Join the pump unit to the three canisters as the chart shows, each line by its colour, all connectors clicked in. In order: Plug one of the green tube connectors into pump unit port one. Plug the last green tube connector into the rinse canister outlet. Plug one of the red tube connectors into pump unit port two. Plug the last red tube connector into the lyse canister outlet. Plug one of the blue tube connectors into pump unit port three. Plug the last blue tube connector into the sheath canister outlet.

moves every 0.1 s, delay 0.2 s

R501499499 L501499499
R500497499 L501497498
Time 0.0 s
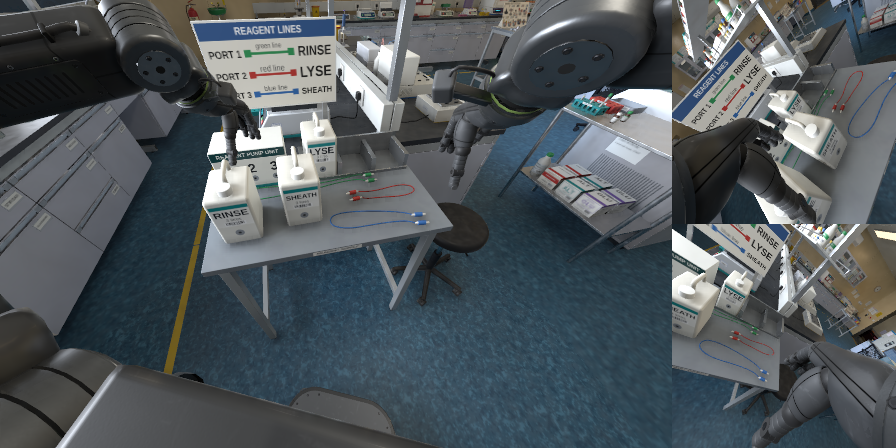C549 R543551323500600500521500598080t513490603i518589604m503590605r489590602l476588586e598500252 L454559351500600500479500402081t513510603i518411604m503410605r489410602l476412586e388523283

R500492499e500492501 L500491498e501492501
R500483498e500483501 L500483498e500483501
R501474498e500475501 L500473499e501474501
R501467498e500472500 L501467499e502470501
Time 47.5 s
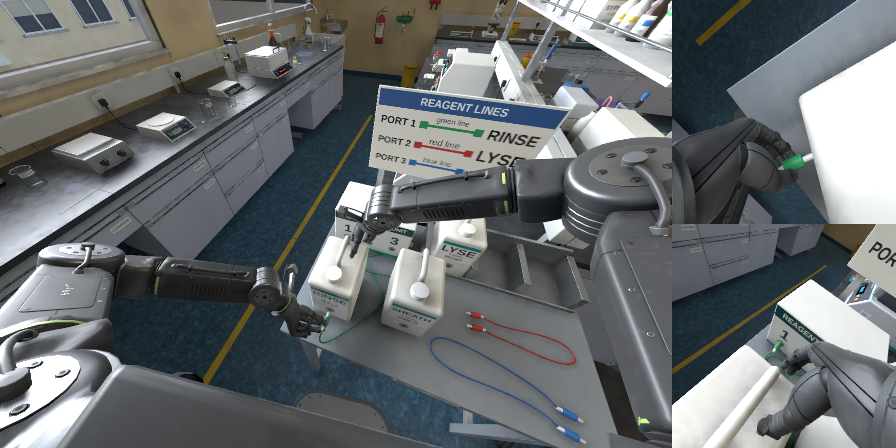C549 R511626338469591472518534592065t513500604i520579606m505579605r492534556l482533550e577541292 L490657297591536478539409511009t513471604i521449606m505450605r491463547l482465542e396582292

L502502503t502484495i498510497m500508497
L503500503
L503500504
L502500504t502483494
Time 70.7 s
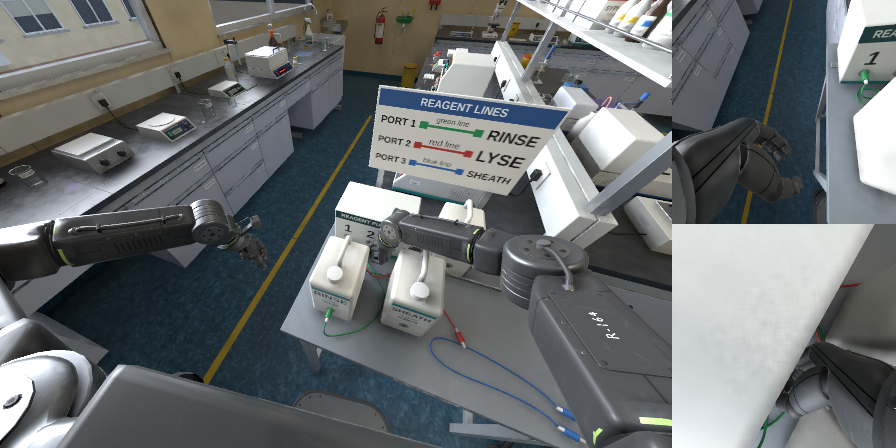C549 R527659356438566543556575465009t514528604i519551606m505549604r491536547l482535543e577578289 L450632329540584463523452415028t513481604i520440605m505440605r491466555l482466549e380559280

Rt501519492i498486494m500494497
R501498501t502521491i497485494m500493497
R501499500
R500500500
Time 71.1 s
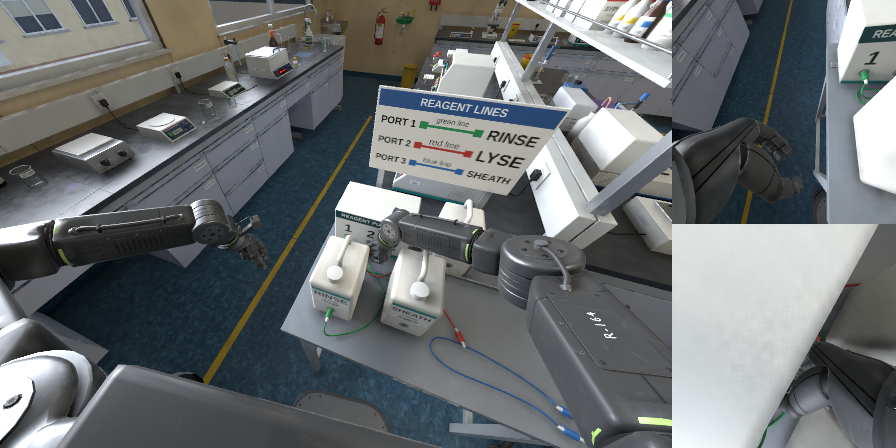C549 R527659357438566542556575465009t513529604i520551606m505549604r491536547l482535543e576578290 L450632329540584464523452415028t513481604i520440605m505440605r491466555l482466549e381560281

R501501499
R500501498
R501499498
R501498499t501519493
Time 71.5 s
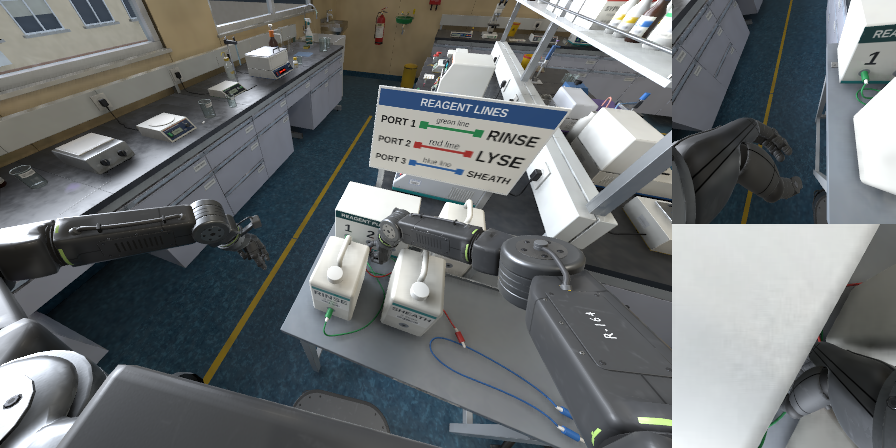C549 R527659357438566542556575465008t513529604i518551605m505549605r491536547l482535543e576578289 L450632329540584463523452415028t513481604i520440605m505440605r491466555l482466549e381560281

R501498500t501514495i500488496m500495498
R501498501
R502499502t501517494i499487495
Rt501519493i497486495m500493497
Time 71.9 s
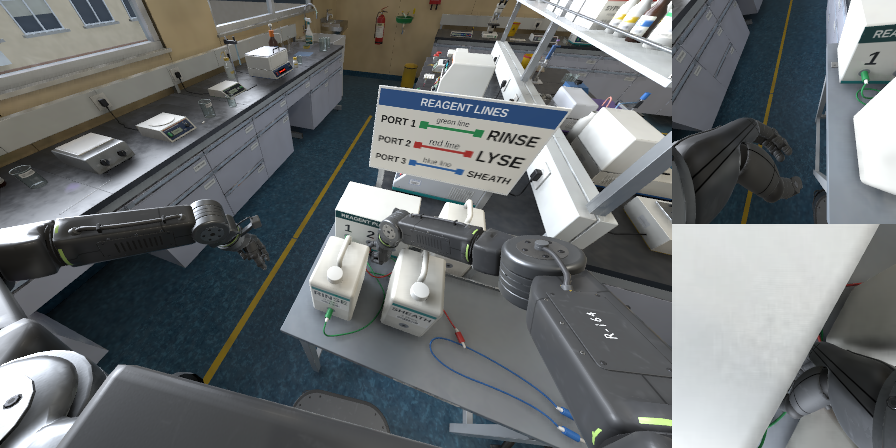C549 R527659356438566542556575465009t513529604i519551605m505549605r491536547l482535543e576578289 L450632329540584463523452415028t513481604i520440605m505440605r491466555l482466549e381559280

R501500501t502521492i497485494m500492497
R500501500
hold
R500499500m500492496
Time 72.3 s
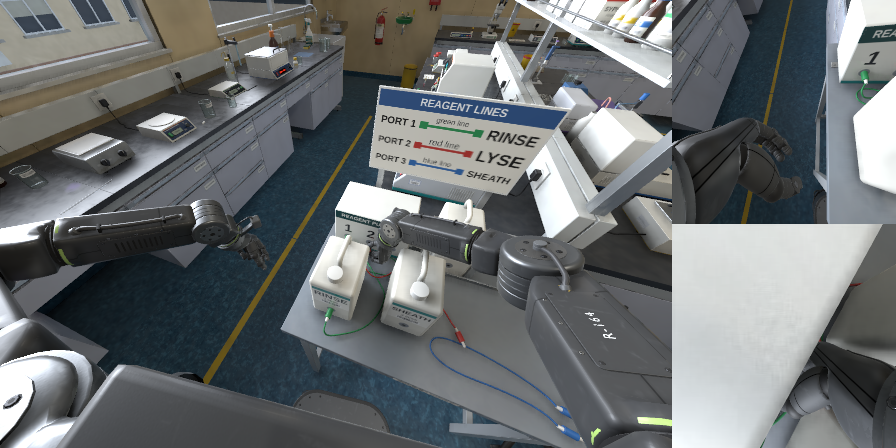C549 R527659357438566542556575465009t512529604i519551606m505549605r491536547l482535543e576578290 L450632329540584464523452415028t513481604i520440605m505440605r491466555l482466549e381560281

R501498500
R501498501
R502499502
R501499502
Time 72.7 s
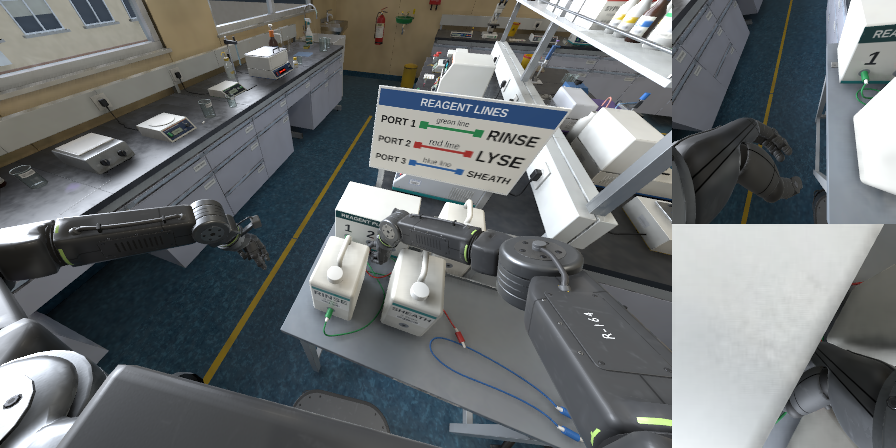C549 R527659357438566542556575465008t512529604i520551606m505549605r491536547l482535543e576578289 L450632329540584464523452415028t513481604i520440605m505440605r491466555l482466549e381560281

R499500501
R500499501
hold
R502498501
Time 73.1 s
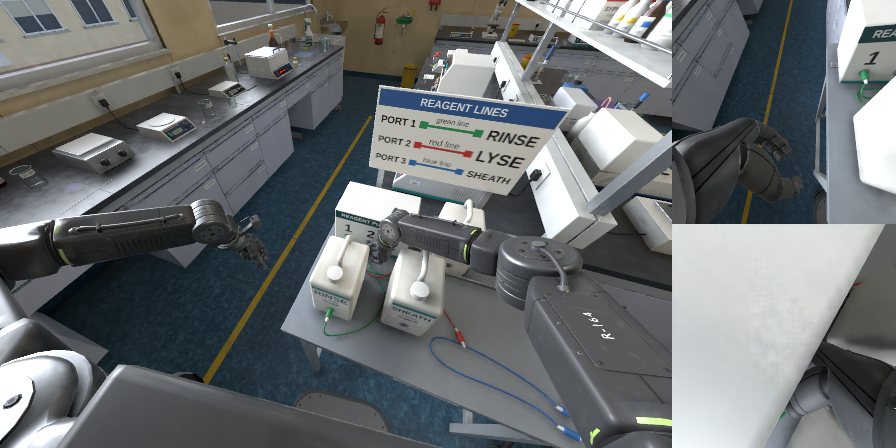C549 R527659357438566542556575465008t512529604i520551606m505550605r491536547l482535543e576579290 L450632329540584464523452415028t513481604i520440605m505440605r491466555l482466549e381560281

hold
hold
R501499502
R499499501
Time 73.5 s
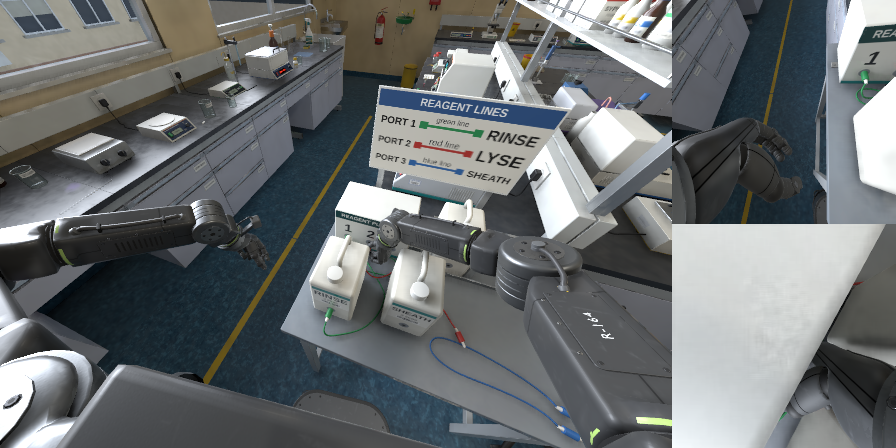C549 R527659357438566542556575465008t512529604i520551605m505550605r491536547l482535543e576579290 L450632329540584464523452415028t513481604i520440605m505440605r491466555l482466549e381560281

R498499501
R498498501
R498497500
R500499498t503516494i498488495m500494497
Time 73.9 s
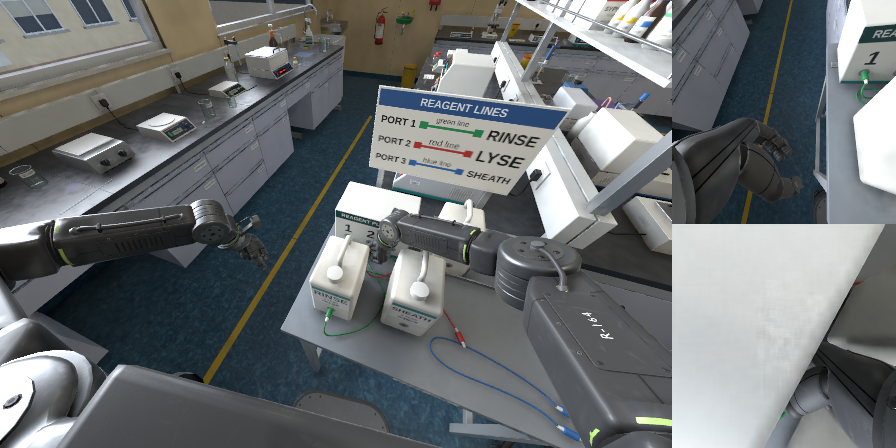C549 R527659357438566542556575465008t512529604i520551605m505550605r491536547l482535543e575579290 L450632329540584464523452415028t513481604i520440605m505440605r491466555l482466549e381560281

R502499498t503514495i498488496m500495498
R502500499
R502499500
R502499501
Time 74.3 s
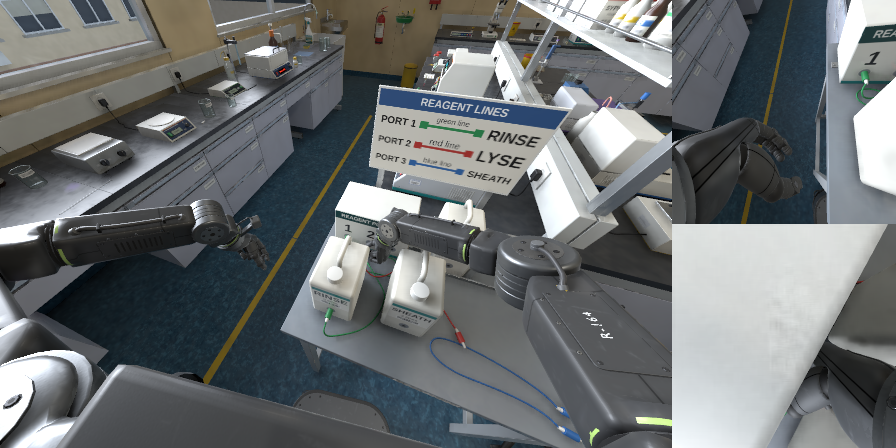C549 R526659357438566543556575465009t513528604i520551605m506549605r491536547l482535543e575578289 L450632329540584463523452415028t513481604i520440605m505440605r491466555l482466549e381559280

R502499502
R502499502501500500500t503516494
R502499502t503518493i498487495m499493497
R502499502502499499500t504520492i497486494
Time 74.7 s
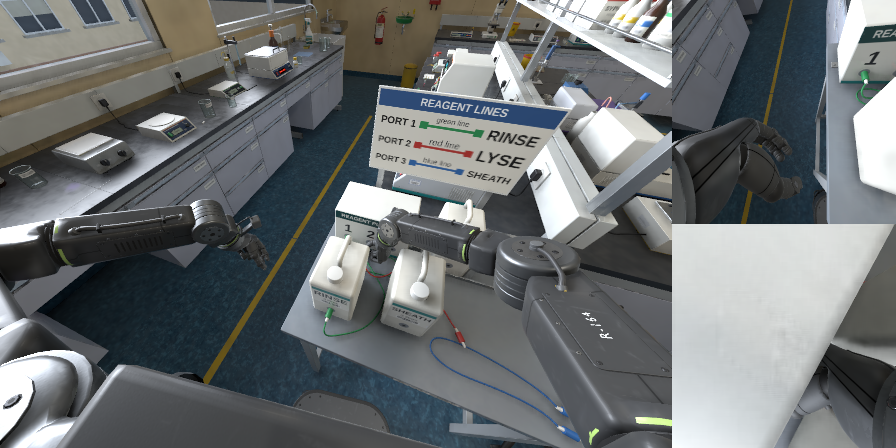C549 R527659358438566542556575465009t513528604i520550606m506549605r491536547l482535543e575579290 L450632329540584464523452415028t513481604i520440605m505440605r491466555l482466549e381560280

R502499502t504521492i497485494m499492497
R502499502m500492496
R502499503
R502499503501500500500
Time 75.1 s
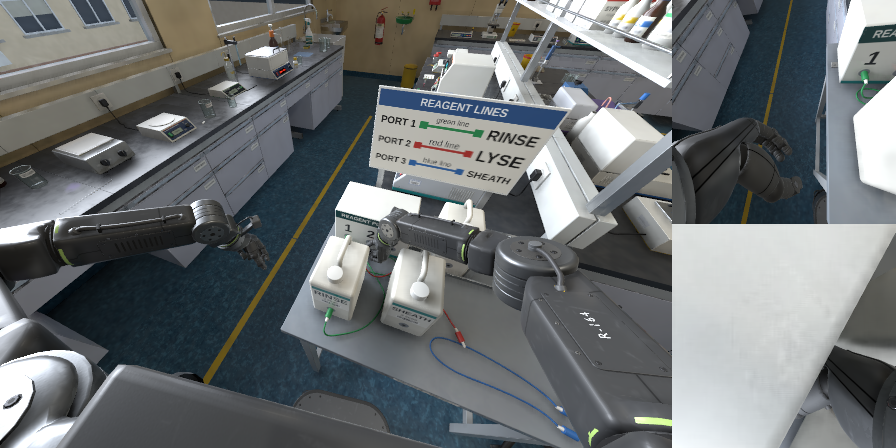C549 R527659358438566543557575467009t512529604i519550606m505549605r491536547l482535543e575579290 L450632329540584464523452415028t513481604i520440605m505440605r491466555l482466549e381560281

R502499502501499500500
hold
R503499502
R503499503501500500500
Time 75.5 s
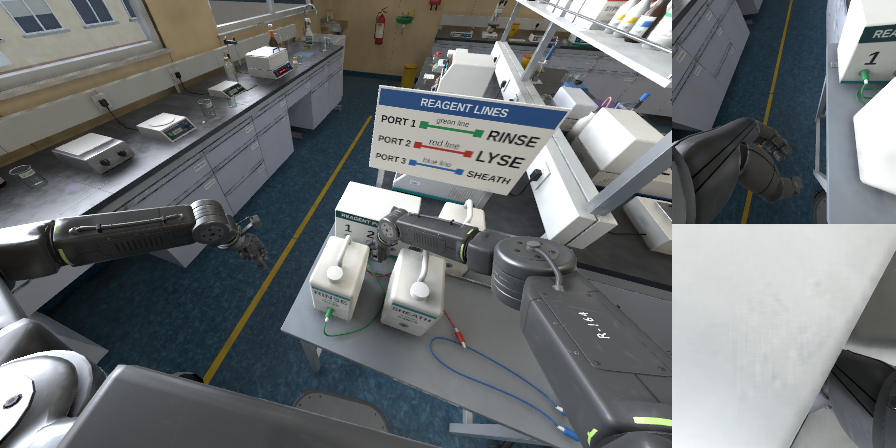C549 R527659359438566543557575467009t512528604i519550606m505549604r491536547l482535543e574579290 L450632329540584464523452415028t513481604i520440605m505440605r491466555l482466549e381560281

hold
R502498503502500500500
hold
R502499502
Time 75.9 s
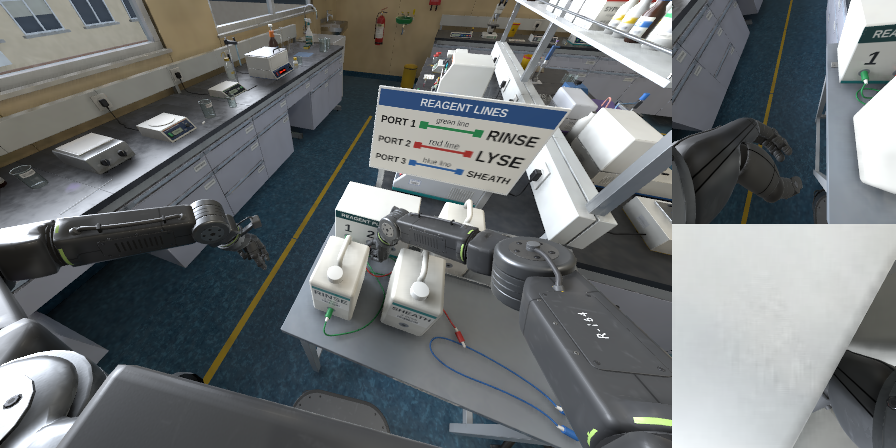C549 R527659359437565542557575468009t512528604i519550606m505549604r491536547l482535543e574579290 L450632329540584464523452415028t513481604i520440605m505440605r491466555l482466549e381560281

hold
hold
hold
hold
hold
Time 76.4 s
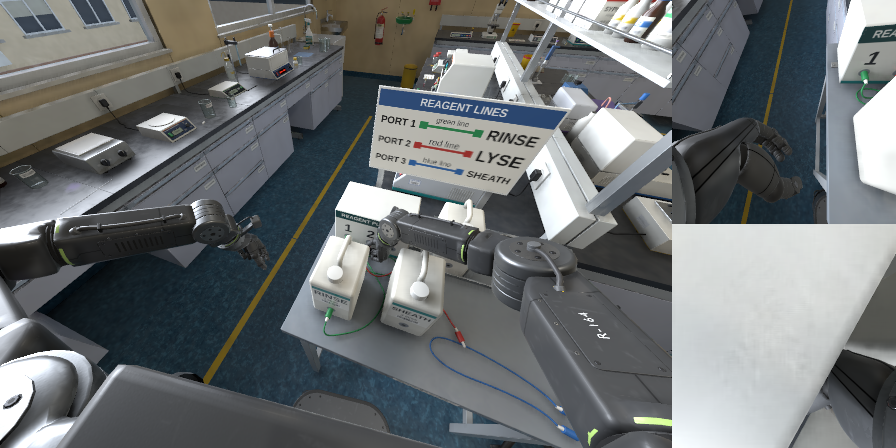C549 R527659359437565543557576469009t512528604i519550606m505549604r491536547l482535543e574579290 L450632329540584464523452415028t513481604i520440605m505440605r491466555l482466549e381560281

hold
R502499501
hold
hold
R501500499500500500500
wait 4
R501499501t505522491m499493497
R502498503t506530485i497481491m499489495
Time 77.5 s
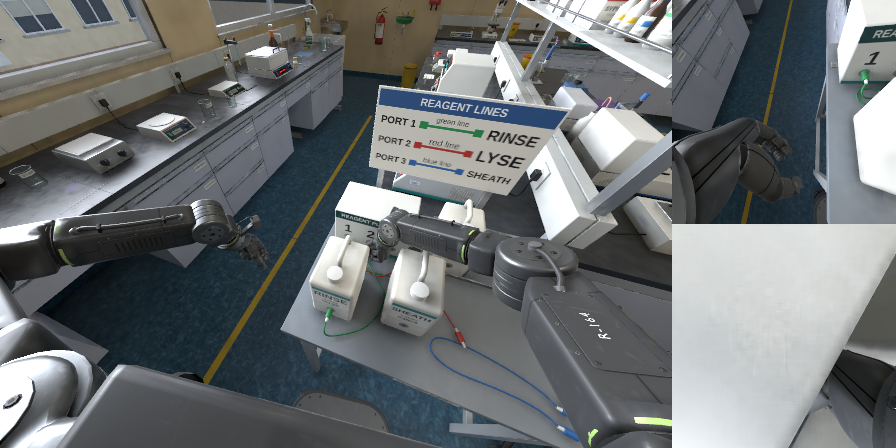C549 R527659359437565543557576468009t513528604i520550606m506549604r491536547l482535543e575579290 L450632329540584464523452415028t513481604i520440605m505440605r491466555l482466549e381560281

R502498505t506532483i497480490m499488494
R503497507t507533483i497479490m499487494
R503497509m499486494
R503496510
R503497511
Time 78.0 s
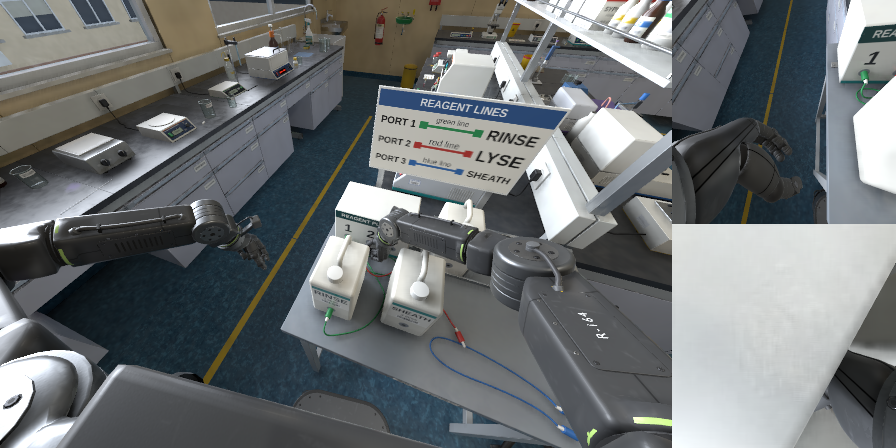C549 R527659360437565543557576468008t512529604i518551605m505549604r491536547l482535543e574579290 L450632329540584464523452415028t513481604i520440605m505440605r491466555l482466549e381560281

R503496511t506533482i499481492m501485492
R502497509
hold
R503497510
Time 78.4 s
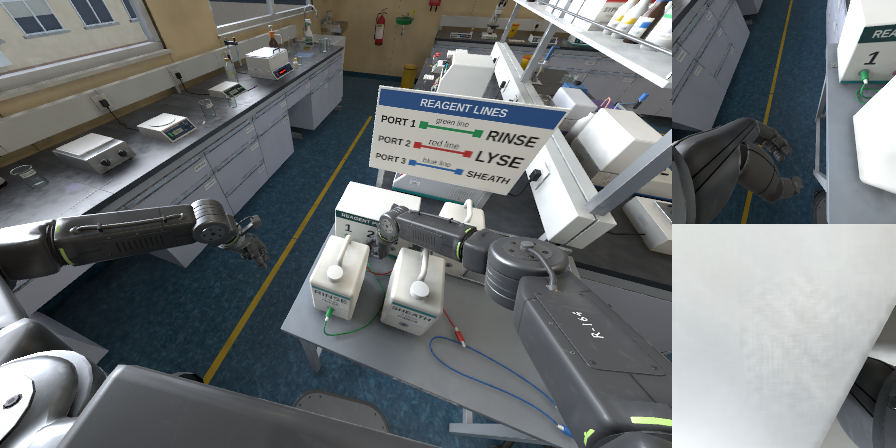C549 R527659362437565542557575468008t511530604i517552606m503549605r491536547l482535543e572580291 L450632330540584464523452415028t513481604i520440605m505440605r491466555l482466549e381560282

hold
hold
hold
R502498505t504528485i501480492m499485492
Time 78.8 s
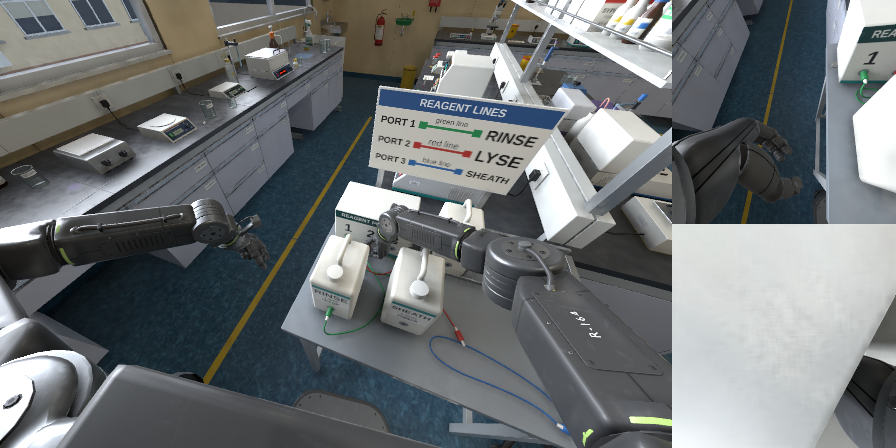C549 R527659362437566542557575468008t512531604i516553606m506550605r491536547l482535543e572580292 L450632330540584464523453415028t513481604i520440605m505440605r491466555l482466549e381560283

R501499501t504526487i501482493m499486493
R501500497t503524489m499487494
R501500496t502523489i496484494m498488494
R500500496t502523490m498489495
R500500496t502523490i497485495
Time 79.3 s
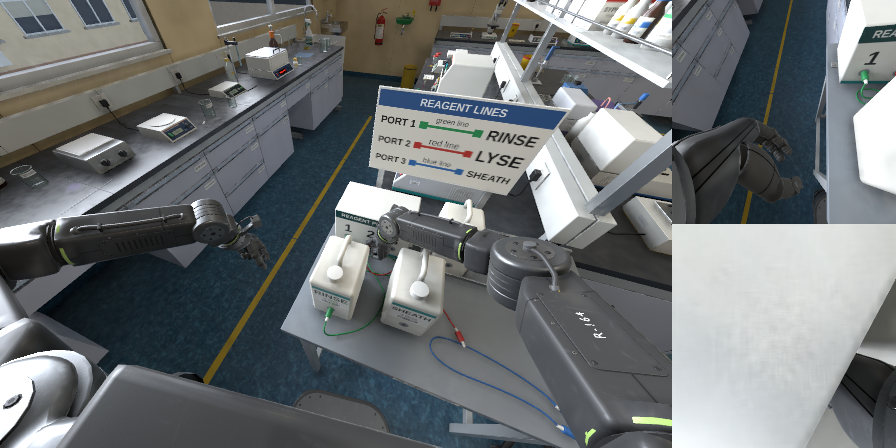C549 R527659361437565543557576468008t514530604i520552606m507550605r491536547l482535543e573580290 L450632330540584464523452415028t513481604i520440605m505440605r491466555l482466549e381560281

Rt501522491i498486495
Rm499490496
hold
Ri497487495m499491496
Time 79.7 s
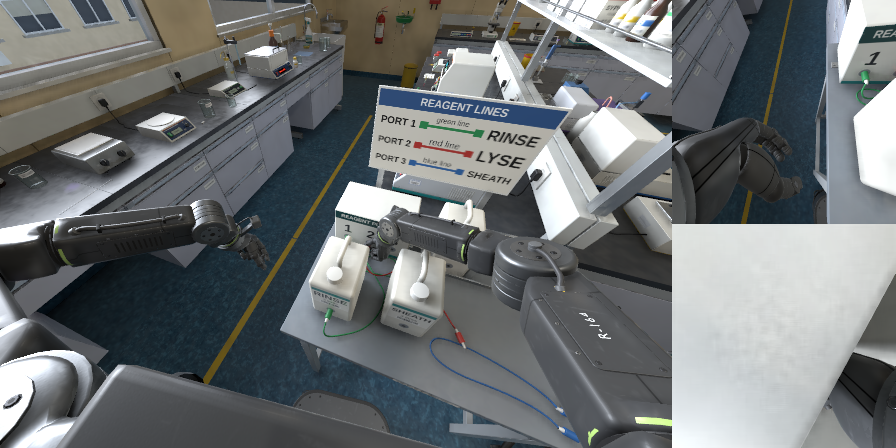C549 R527659359437565543557576469008t514529604i521551606m505549605r491536547l482535543e574579289 L450632329540584463523452415028t513481604i520440605m505440605r491466555l482466549e380559280

Rt500512496i498493498m500496498
R500499498t499500500i499500500m500500499
Rt500499500i500501500m500501500
R501499499t500499500i500502500m500502500
Rt500498500i500502500m500502500
R502498499t500498500i500503500m500503500
R503495496t499492499i500507499m500508500r500500502l500499503
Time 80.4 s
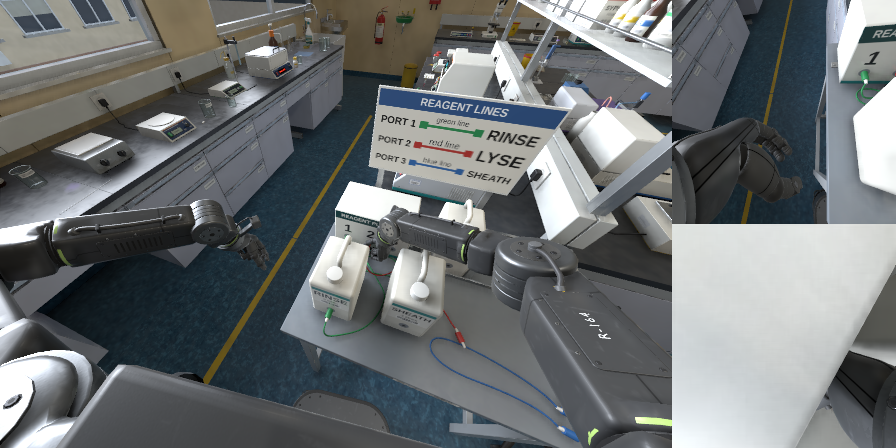C549 R527659359437565543557576469012t514527605i521553606m505551605r491536547l482535543e574579289 L450632329540584464523452415028t513481604i520440605m505440605r491466555l482466549e380559280

R506490492t499493500i499506499r500499503
R507485488500499499500i499504499r500497504l501498505
R507480487500497499500r500498505l500499502
R505476487499495497500m500501500r500500503e515482499
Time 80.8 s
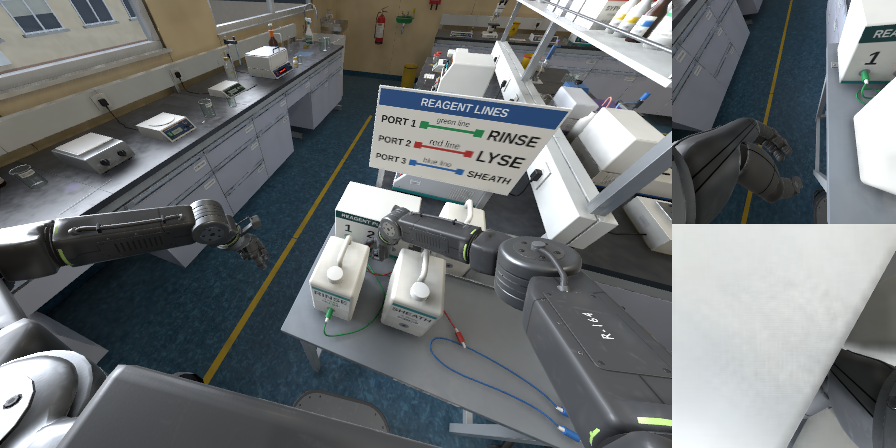C549 R528658359438565543557576469024t513521604i521559606m505557605r492536549l481535545e576578289 L450632329540584463523452415028t513481604i520440605m505440605r491466555l482466549e381559280

R502472490499493496500r500501503l500500501e510478502
R498469492499491494500r500500502
R494466495499488493500r500500502
R491463497499485491500l500500501
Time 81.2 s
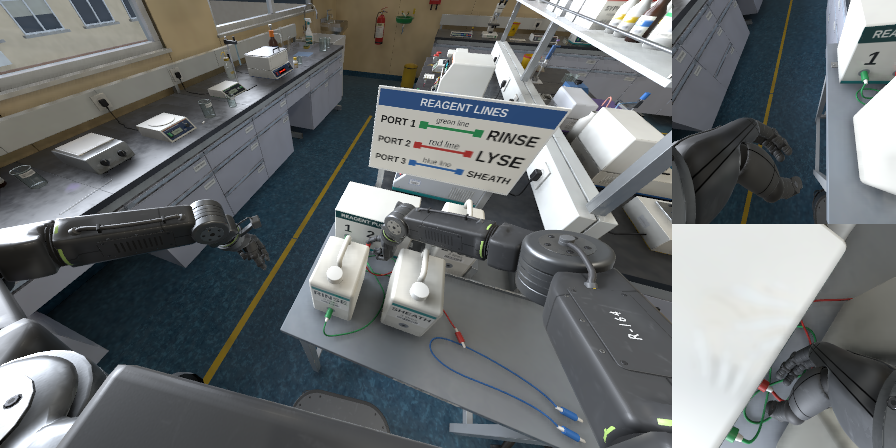C549 R529651355438567540561574471028t513519605i520560605m505560605r492534553l481534547e581573289 L450632329540584463523452415028t513481604i520440605m505440605r491466555l482466549e380559280

R490460498500481490500r500500501l500500501
R491458499501478489500l500500501
R494459499502476489500
R498461497503474489500l501500501e497472504
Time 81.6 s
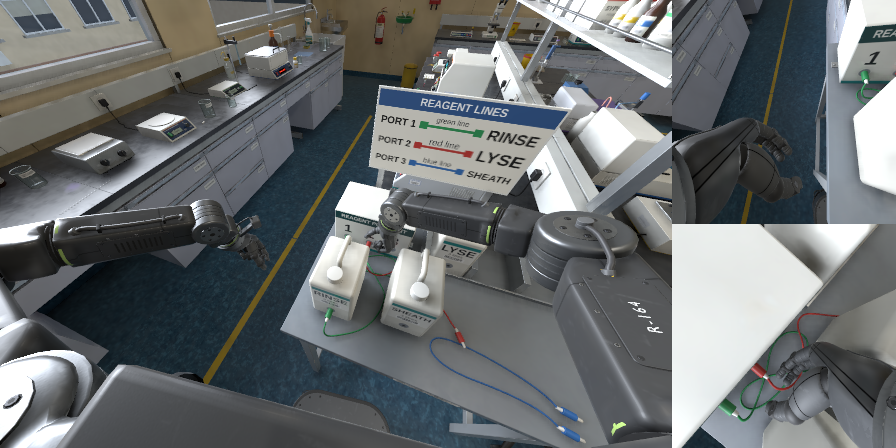C549 R527640354439573530571568481028t513519605i520560605m505560605r492534555l482533548e581565291 L450632329540584463523452415028t513481604i520440605m505440605r491466555l482466549e380560280

R503464496504473490500e503472501
R510466494505471491500
R517467491506468493500l500499501
R525468489506465494500
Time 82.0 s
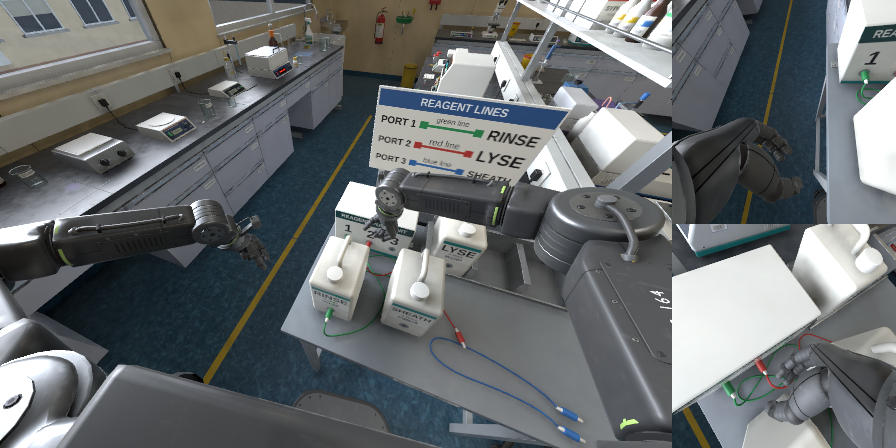C549 R526627353442580515581558504028t513519605i520560605m505560605r492534555l482533549e581555292 L450632329540584463523452415028t513481604i520440605m505440605r491466555l482466549e381559280

R531470485507461495500
R538473483507458495500e540483474
R542477480508457496500
R545482478507456498500
